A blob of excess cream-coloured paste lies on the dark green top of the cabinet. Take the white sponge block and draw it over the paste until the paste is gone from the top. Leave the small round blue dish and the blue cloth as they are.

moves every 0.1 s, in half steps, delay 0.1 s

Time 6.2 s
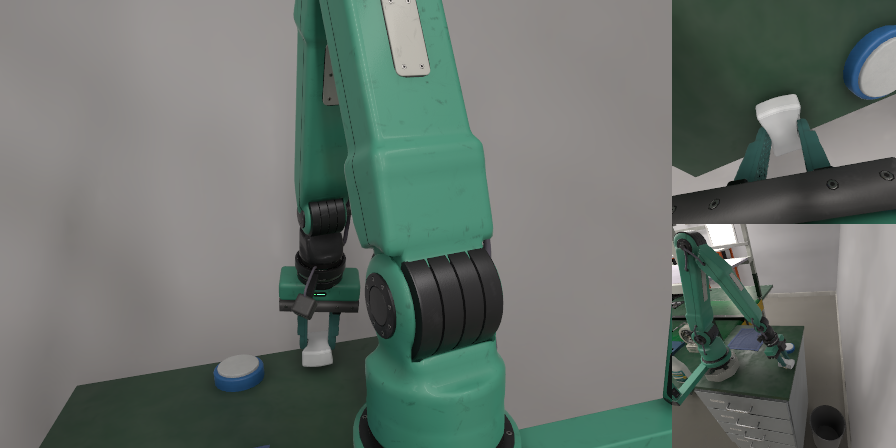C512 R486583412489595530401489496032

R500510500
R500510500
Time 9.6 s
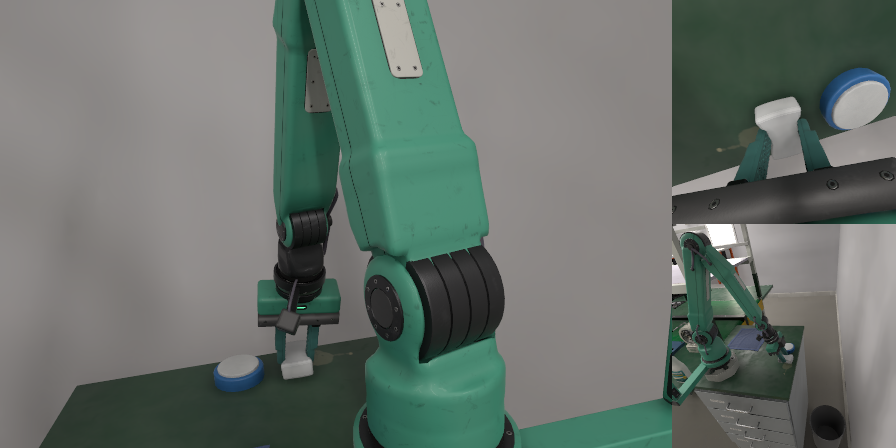C512 R476585406485595528402490482032

hold
hold
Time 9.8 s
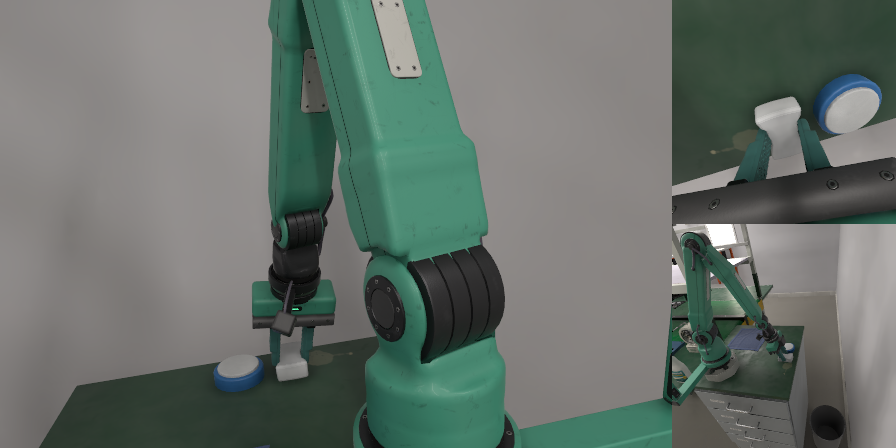C512 R475585406484595528402489481032

hold
hold
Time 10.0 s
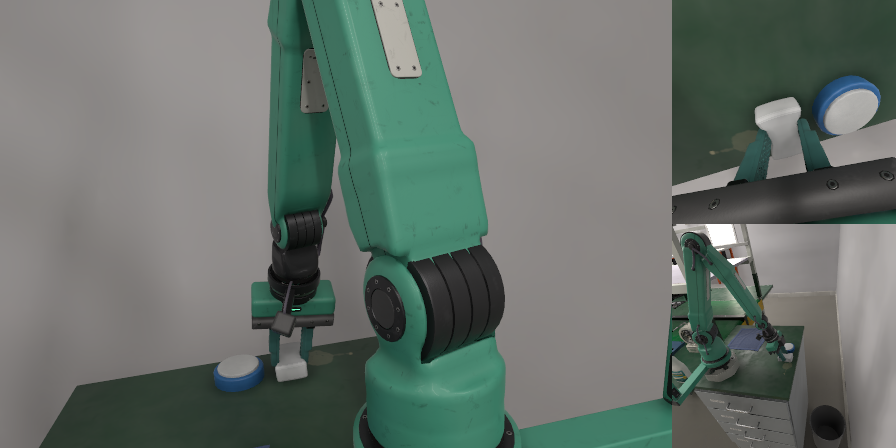C512 R475585405484595528402489481032

hold
hold
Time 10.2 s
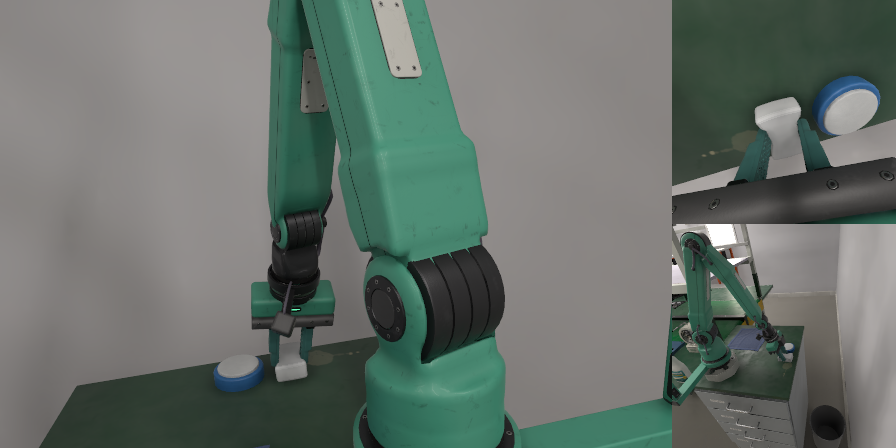C512 R475585405484595528402489481032

hold
hold
